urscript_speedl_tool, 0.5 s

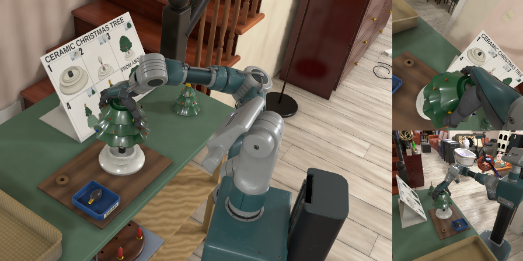R -121 891 1071, 4 100 0, -84 4 54, 96, tips 16 -16 120, 21 116 118, 4 118 118, -13 115 117, -28 110 98. Camera 1075, 7 65 76, 99 -11 0

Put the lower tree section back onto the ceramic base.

speedl(in_tool([0.001, -0.001, 0.000, 0.00, 0.00, 0.00]), a=5)
rq_move(0)
set_thumb([-0.002, 0.000, 0.001])
set_index([0.000, 0.000, 0.000])
set_middle([0.000, 0.000, 0.000])
set_ring([0.002, -0.003, 0.001])
set_little([0.000, 0.000, 0.000])
